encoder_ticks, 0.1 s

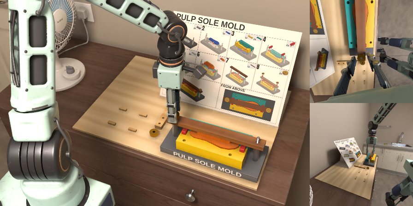R joints -21 23 -48 118 24 48 37, 414 -135 138, 0 1 -100, -98 -21 0, 41. Torso joints 413. Base. Camera -317 -475 896, 65 36 -67, 42 -90 -8
1805,2313,1498,3395,2319,2598,2471,41,413,0,0,2048

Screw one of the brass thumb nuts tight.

1849,2296,1553,3394,2282,2591,2207,41,413,0,0,2048
